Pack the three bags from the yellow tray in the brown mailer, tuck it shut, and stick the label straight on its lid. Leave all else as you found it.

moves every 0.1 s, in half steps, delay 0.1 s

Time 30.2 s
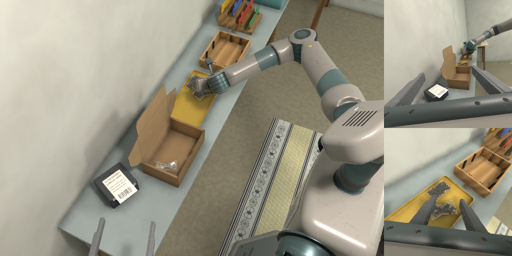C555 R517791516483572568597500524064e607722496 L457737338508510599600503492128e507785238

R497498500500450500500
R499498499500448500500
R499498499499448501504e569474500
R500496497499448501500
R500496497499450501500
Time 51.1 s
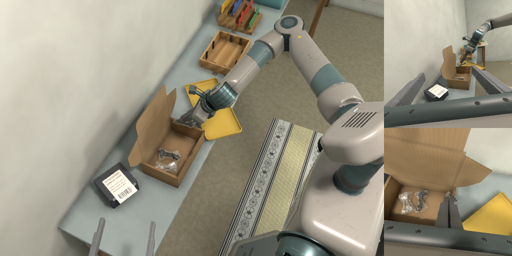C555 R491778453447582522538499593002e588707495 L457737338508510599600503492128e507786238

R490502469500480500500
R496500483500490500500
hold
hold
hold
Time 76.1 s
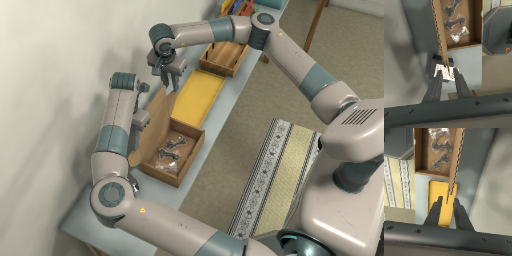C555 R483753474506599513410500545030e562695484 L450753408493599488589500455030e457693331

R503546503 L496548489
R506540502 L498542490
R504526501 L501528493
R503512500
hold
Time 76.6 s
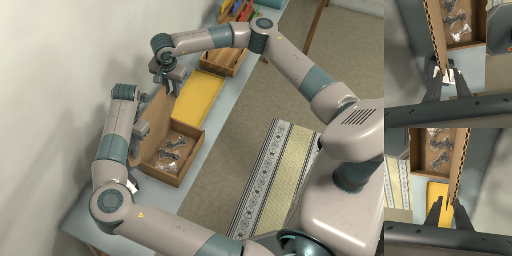C555 R483763475506599513410500544030e563700484 L449763406493599487589500454030e456698329

hold
R501498499500500500470 L500498497500500500470
hold
hold
hold
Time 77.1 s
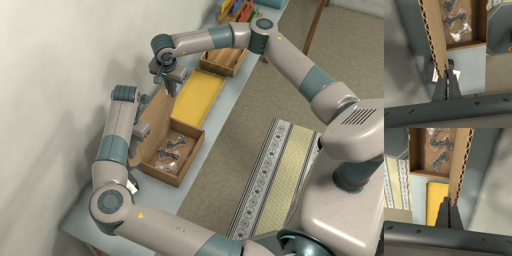C555 R483763475506599513410500544002e563701484 L449764406493599487589500454002e456698329

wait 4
L501498496
hold
hold
R504498496500508500500 L504498496500490500500
R508498494500518500500 L507498493500480500500
R511498491500530500500 L512498492500470500500
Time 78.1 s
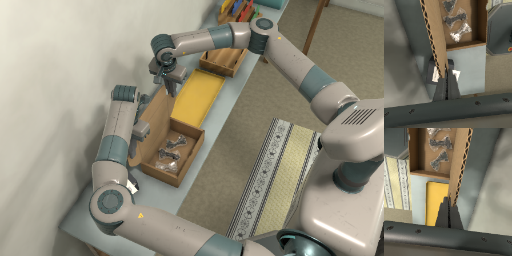C555 R483763475506599513411500545002e563701484 L450764406494599487589500455002e456698329

R515498489500538500500 L515498492500462500500
R516498488500544500500 L518498492500456500500
R516498485500548500500 L518498492500452500500
R515498484500548500500 L519498493500452500500
R516498482500548500500 L521498494500450500500
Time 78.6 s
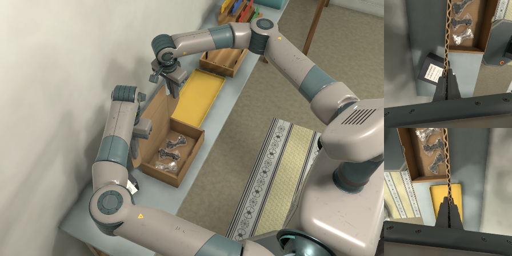C555 R486763473509599511425499566002e563701485 L452764405497599486598500479002e456699329

R514498481500548500500 L520498496500450500500
R513498479499550499500 L521498497500450500500
R510498480499550499500 L520498499500450500500
R510498480499550499500 L521498500500450500500
R507498480500548500500 L520498502500450500500
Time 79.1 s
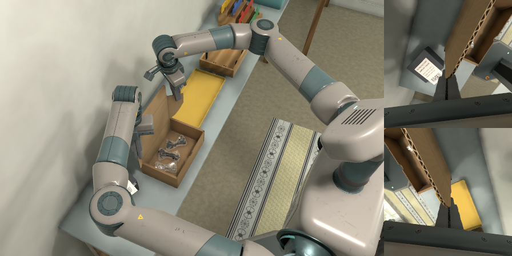C555 R488764470511599507449499586002e563702485 L456764405501599486599500510002e456700329

R507498480500548500500 L520498504500450500500
R506498478500548500500 L520498504500450500500
R506498478500548500500 L519498506501452501500
R508500475500548503500 L522500506504452504500
R510500474501548508500 L524500503506452508500
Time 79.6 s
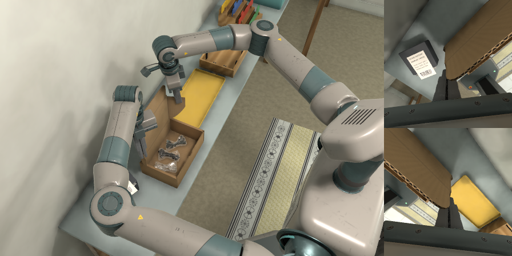C555 R489764466513599503484499599002e563703485 L460764406506599487588500547002e456701329

R513502474502548513500 L527502503509452511500
R512504471504546514500 L527504503511452512500
R511506472502546515500 L526506504511454512500
R510506474501546514500 L524506506511454512500
R507506474500546516500 L523506507512454511500
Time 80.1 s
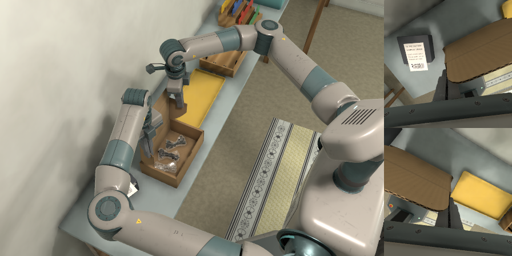C555 R491764461505600502517497598002e568705487 L465765407503600494568502573002e455701326

R508506475500546516500 L523506507513454512500
R511512475503540521500 L524510503517460517500
R518516476506530529500 L527514497518468524500
R526524480512520535500 L529522491522480533500
R530528481515510540500 L530526487522490538500e495500490
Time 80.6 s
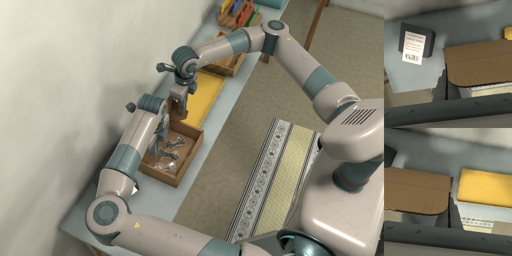C555 R493767457491600505545500589002e575707490 L470767409492600504544500590002e454702324

R530534484518504540500e568530520 L530532484522496541500
R529536485520500541500e566532516 L526534483521500543500
R528538487521498540500 L525534484520502541500
R526538488521498537500 L522534485518502540500
R522536490518498534500 L519530488516502536500
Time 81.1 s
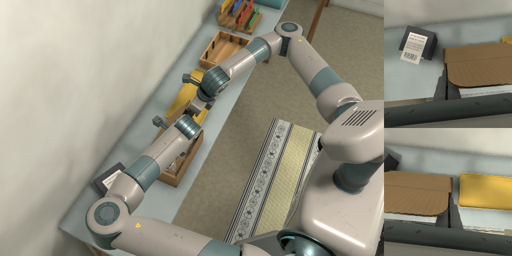C555 R498773454463591518548503588002e590714494 L475774407465592518541498591002e454703323

R517530493516498527500 L515526489515502529500
R510520495509498516500 L509516492510500519500
hold
hold
R501502499500500500500
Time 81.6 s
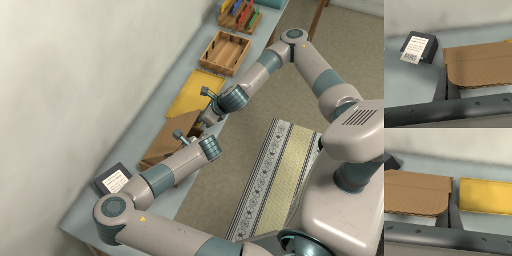C555 R501778452447581526546502589002e597721495 L478779405448581526542498591002e455708327

hold
hold
hold
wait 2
L500498497501500501520
hold
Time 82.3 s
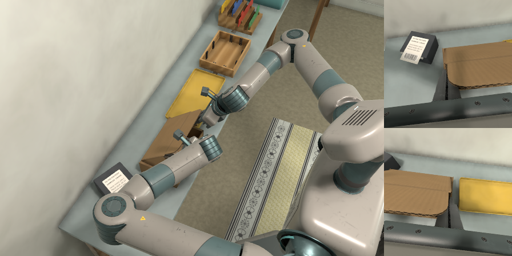C555 R501778452446580526546503589002e597721495 L478779405448581526542498591002e455708328

hold
hold
L505496497
L516482491
L531464480
L538452467
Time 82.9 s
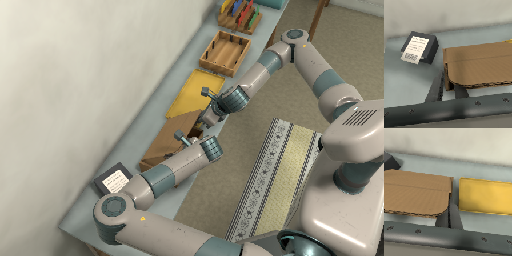C555 R501778452446580526546503589002e597721495 L479778405447581527542498591022e456708328

L532450448e492470485
Re497498500 L504464423e478472446
L470478404501502496500e465478397
L445488417506510490500e455488348
L432488447514520481509e461494318
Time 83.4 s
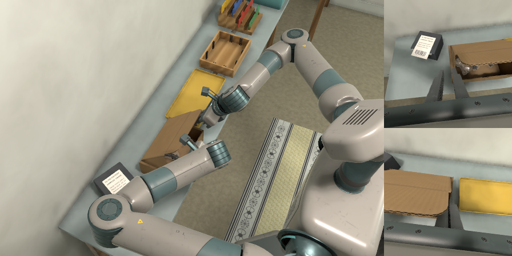C555 R501778453446580525546503589002e597721495 L483770396447581527543497590022e453703322

L431486482520526475500e470498316
L434482503522530472509
L437480514524532473500
L439478521525532472509
L442480523525532472500
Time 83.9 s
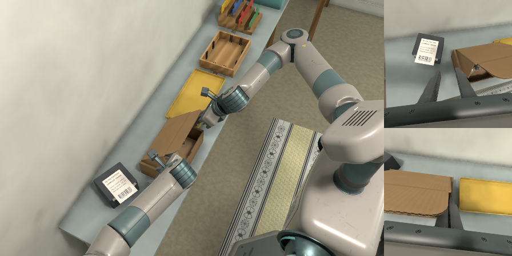C555 R501778452446580526546502589002e597721495 L470768388465584542554481582040e447702286

L445482529525532472509
L459490546527534473500e507518453
L472498568527532473511e501522493
L489510591527532473500
L500520609525532472512
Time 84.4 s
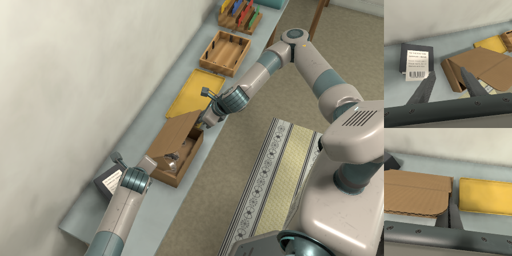C555 R501778452446580526546502589002e597721495 L458766396497578562565455561069e449705270

L509524620525532472500
L512526623527532473511
L517532619525528474500
L522536613521524479508
L530544599515518486500
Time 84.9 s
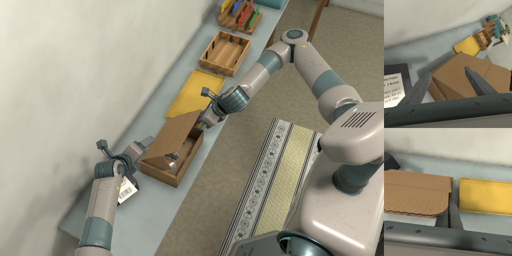C555 R501778452446580526546502589002e597721495 L459771420527564572565433536092e449720287

L535548584
L538552571506506500500
L538550560503502503493
L534542543503502503500
L527532527502502504500
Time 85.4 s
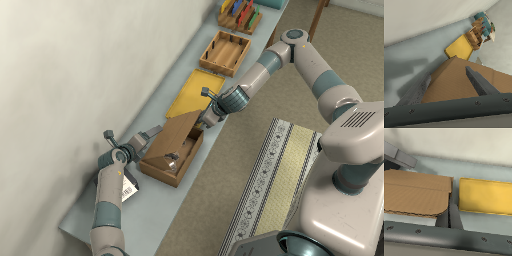C555 R501778452446580526546502589002e597721495 L465781438537557573563427526093e453734304

L518518513
hold
L504500498501500501500
hold
hold
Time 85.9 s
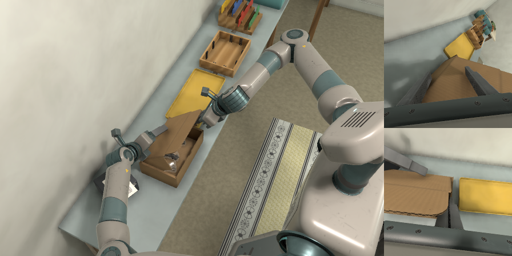C555 R501778452446580526546502589002e597721495 L469785441536558573565428525093e455736308

hold
R501500499499500499520
hold
hold
hold
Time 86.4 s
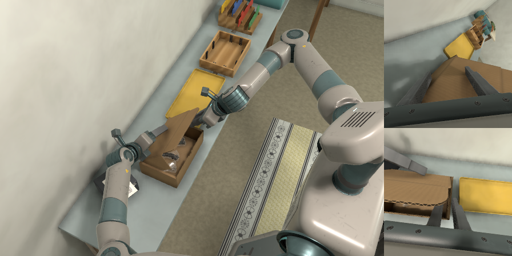C555 R501779453447581525546503589022e597721495 L468785441536557574565428524093e455736307

R509488492
R526472486
R544456486497500500500
R558450495493502499500
R565458520483502498500
